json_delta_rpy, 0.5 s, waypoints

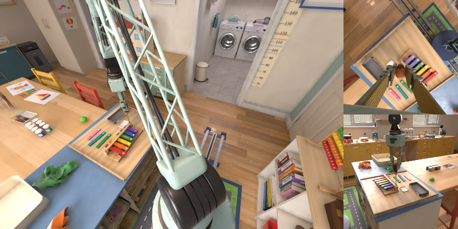R 649 -386 1009, 1 0 -100, -66 75 0, 32. Camera 16 136 1648, 32 -65 -69, -90 -44 0

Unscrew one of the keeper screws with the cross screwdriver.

{"arm": {"position": {"x": 1.2, "y": -1.3, "z": -2.0}, "rotation": {"roll": -0.1, "pitch": 0.2, "yaw": 47.4}, "grip": 0.00}}
